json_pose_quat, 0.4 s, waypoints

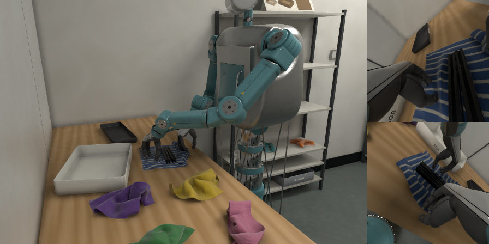R 291 -82 19, -23 4 -97, 96 -13 -23, 19, tips 15 29 124, 21 64 126, 4 64 125. L 485 -65 15, 0 0 -100, -47 88 0, 33, tips 16 -23 124, 22 -72 125, 4 -71 125. Base. Camera 800 1097 532, -36 -89 -29, -92 38 -2
{"right": {"position": [0.291, -0.082, 0.019], "rotation": [0.089, -0.748, -0.654, 0.074], "gripper": 0.019, "thumb": [0.015, 0.029, 0.124], "index": [0.021, 0.064, 0.126], "middle": [0.004, 0.064, 0.125]}, "left": {"position": [0.485, -0.065, 0.015], "rotation": [0.001, 0.240, -0.971, 0.001], "gripper": 0.033, "thumb": [0.016, -0.023, 0.124], "index": [0.022, -0.072, 0.125], "middle": [0.004, -0.071, 0.125]}, "base": [0.000, 0.000, 0.000]}

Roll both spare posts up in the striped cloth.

{"right": {"position": [0.287, -0.082, 0.018], "rotation": [0.091, -0.748, -0.653, 0.077], "thumb": [0.015, 0.031, 0.124], "index": [0.022, 0.065, 0.125], "middle": [0.004, 0.063, 0.125]}, "left": {"position": [0.485, -0.064, 0.011], "rotation": [0.002, 0.240, -0.971, -0.001], "gripper": 0.035, "thumb": [0.015, -0.022, 0.125], "index": [0.022, -0.073, 0.125], "middle": [0.004, -0.072, 0.126]}}
